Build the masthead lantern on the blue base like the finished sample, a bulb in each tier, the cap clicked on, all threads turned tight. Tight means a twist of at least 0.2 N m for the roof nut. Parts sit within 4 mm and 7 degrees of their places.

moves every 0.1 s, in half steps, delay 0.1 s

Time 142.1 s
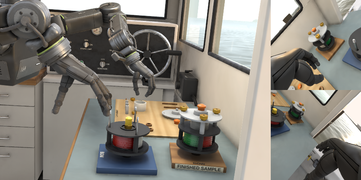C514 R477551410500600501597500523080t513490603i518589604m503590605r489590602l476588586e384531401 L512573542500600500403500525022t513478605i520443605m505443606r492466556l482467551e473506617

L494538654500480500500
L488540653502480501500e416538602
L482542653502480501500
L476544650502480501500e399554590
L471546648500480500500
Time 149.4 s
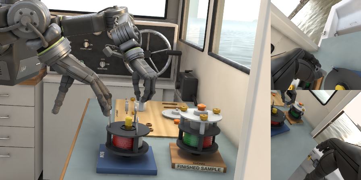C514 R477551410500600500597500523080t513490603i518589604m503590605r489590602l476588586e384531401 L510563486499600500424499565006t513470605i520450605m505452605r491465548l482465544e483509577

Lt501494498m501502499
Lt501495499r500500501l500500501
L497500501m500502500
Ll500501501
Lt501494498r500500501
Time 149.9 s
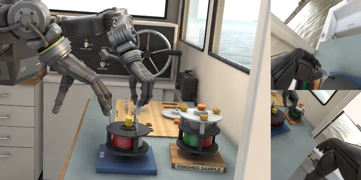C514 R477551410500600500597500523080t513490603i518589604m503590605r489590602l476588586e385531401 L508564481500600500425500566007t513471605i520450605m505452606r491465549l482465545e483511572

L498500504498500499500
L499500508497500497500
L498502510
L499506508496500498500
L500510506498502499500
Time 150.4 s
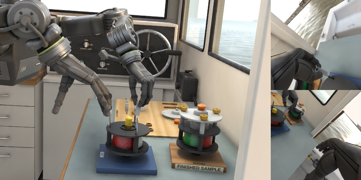C514 R477551410500600501597500523080t513490603i518589604m503590605r489590602l476588586e384531401 L508565481501600499425501566007t513471605i520450605m505452606r491465550l482466545e483511573

L498514504498504499500
L498516504500508500500
L497516503500508500500
L498516504500512500500
L499518502500520500500
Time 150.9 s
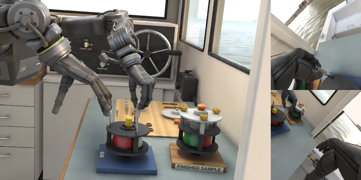C514 R477551410500600501597500523080t513490603i518589604m503590605r489590602l476588586e384531401 L508567481501600498427502568006t513470604i520450605m505452606r491465550l482466545e483513574

L501518503500530500500t501493498i498505498m500502498e503516508
L501518503500538500500r500500499e503516508
L501512503498538499500t500495499i499504499m500502499
L498506504498528499500
Lr500500501
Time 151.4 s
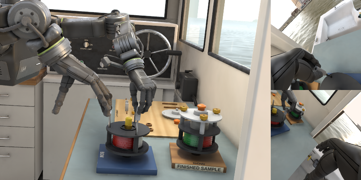C514 R477551410500600501597500523080t513490603i518589604m503590605r489590602l476588586e385531401 L508570481500600498440502580006t514470605i520450605m505453605r491465549l482466545e484515575

hold
hold
hold
hold
hold
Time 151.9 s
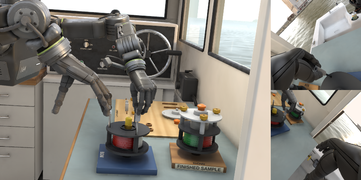C514 R477551410500600501597500523080t513490603i518589604m503590605r489590602l476588586e385531401 L508571481500600497446502584007t513471605i520450605m505453606r491465550l482466545e484516576

hold
L497500503
hold
L496500505
hold
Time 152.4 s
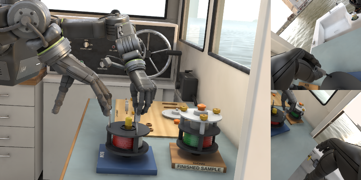C514 R477551410500600501597500523080t513490603i518589604m503590605r489590602l476588586e385531401 L508571481500600497446502584007t513471605i520450605m505453606r491465550l482466545e484516576

hold
hold
L497500501
L497518501
L497536501
L497546503
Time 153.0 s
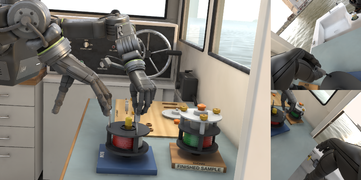C514 R477551410500600501597500523080t513490603i518589604m503590605r489590602l476588586e385531401 L508571481500600497446502584007t513471605i520450605m505453606r491465550l482466545e484517576

L498544504
L498536504
L498526504
L497516503
hold
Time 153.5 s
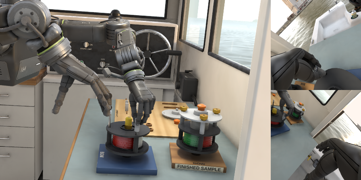C514 R477551410500600501597500523080t513490603i518589604m503590605r489590602l476588586e385531401 L508580482500600497446502584007t513471605i520450605m505453606r491465550l482466545e485522576

hold
hold
hold
L499498502t500496499i499503499m500501500
Lt500499500i500501500
Lt500501500i500499500m500499500
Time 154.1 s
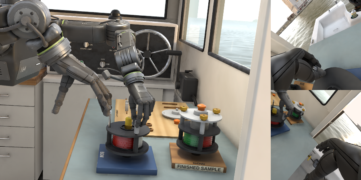C514 R477551410500600501597500523080t513490603i518589604m503590605r489590602l476588586e385531401 L508581482500600497446502584007t513471605i520450605m505452606r491465550l482466545e485522576

Lt500501500i500499500
Lt500502500i500498500m500498500
Lt500502500i500497500m500497500
Lt500505500i500495500m500493500r500500501l500500501
Li500496500r500501502l500501502
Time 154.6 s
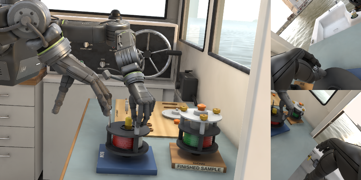C514 R477551410500600501597500523080t513490603i518589604m503590605r489590602l476588586e385531401 L508580481500600497446502584012t513474605i520447606m505450606r491465550l482466545e485522576

Lt500503500i500498500r500502503l501501502
Ll501501502
L497494503m500500499r500501502l501501502
L497472503t500500499r500500502
L498446506e498464499
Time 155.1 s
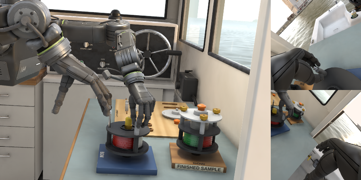C514 R477551410500600501597500523080t513490603i518589604m503590605r489590602l476588586e385531401 L508580481500600497446502584020t513477605i520444606m505444606r492467553l482468548e485522576

L502422516500498500500l500500501e497454512
L506414533500496500500t500501500i500499500m501498500r500499501e496448531
L515424569500490500500
L521442604500486500500l500499501
L526466634502482501500
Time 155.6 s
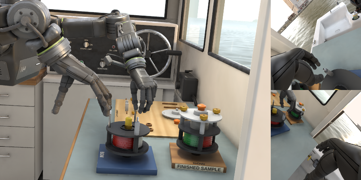C514 R477551410500600501597500523080t513490603i518589604m503590605r489590602l476588586e384531401 L510567487501600497444503583021t513477604i520444606m506443605r492466555l482468549e484513584

L526484650502480501500e482486620
L524500655502478501500e474492624
L521510658502476501500
L516518658502476501500
L513522660502476501500
